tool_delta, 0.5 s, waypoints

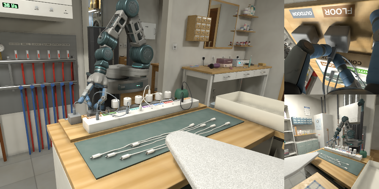R -226 314 868, -14 90 -42, 95 0 -31, 8, tips 0 -13 156, 97 0 155, 0 14 157, -106 0 152. Base. Camera 1180, 1 28 96, 100 -4 0

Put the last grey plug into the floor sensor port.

R502499501501499500492t500523486i503500500m500466475r498500499 B500500500
